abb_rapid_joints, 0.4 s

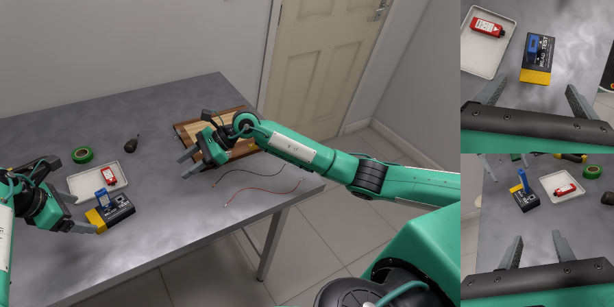R joints 55 -14 -51 65 -115 61 -34, 605 327 95, 3 83 -56, 100 -3 0, 50. L joints 78 82 -85 77 -58 75 -81, 550 597 77, 19 -50 -84, -93 -36 0, 100. Torso joints 608. Camera 51 445 707, 65 -30 -70, -37 -93 6
T_ROB_R: MoveAbsJ [54.6,-14.1,-50.9,65.4,-114.9,61.2,-34.4], vmax, fine, tool0;
T_ROB_R: g_MoveTo 50.0;
T_ROB_L: MoveAbsJ [77.9,82.2,-85.3,76.9,-57.8,75.2,-80.9], vmax, fine, tool0;
T_ROB_L: g_MoveTo 99.7;
Set_torso [608.0];

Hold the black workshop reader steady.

T_ROB_L: MoveAbsJ [75.1,80.2,-86.1,77.0,-57.4,71.2,-81.2], vmax, fine, tool0;
T_ROB_L: g_MoveTo 88.7;
